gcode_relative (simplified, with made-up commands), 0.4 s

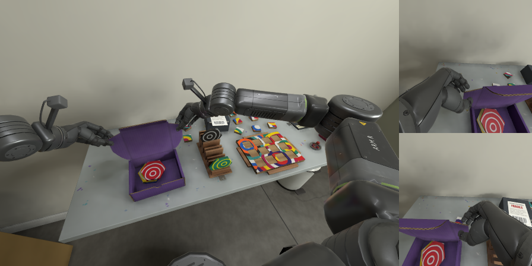R 525 -119 175, 7 63 -78, 96 -25 -12, 22, tips 15 28 124, 21 65 126, 4 65 125, -13 65 122, -28 68 110. L 531 126 176, 3 -63 -78, -98 -19 11, 22, tips 15 -28 124, 21 -66 125, 4 -65 125, -12 -66 121, -27 -67 110. Base. Camera 92 -30 546, 67 -27 -69, -36 -93 2

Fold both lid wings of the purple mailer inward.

T1 G91 G1 X-0.4 Y3.2 Z-4.9 A-0.6 B-0.1 C-3.0 S4.9
T1 M100 (thumb) 0.1 5.3 0.0
T1 M100 (index) 0.0 -6.4 0.1
T1 M100 (middle) 0.0 -6.7 -0.2
T1 M100 (ring) 0.0 -5.5 0.0
T1 M100 (little) -0.1 -6.6 0.0
T2 G91 G1 X-0.5 Y-3.0 Z-4.8 A0.4 B0.0 C3.1 S7.7
T2 M100 (thumb) 0.1 -4.4 0.0
T2 M100 (index) 0.0 5.5 0.0
T2 M100 (middle) 0.0 5.5 0.1
T2 M100 (ring) 0.0 6.2 0.0
T2 M100 (little) -0.1 6.6 0.0
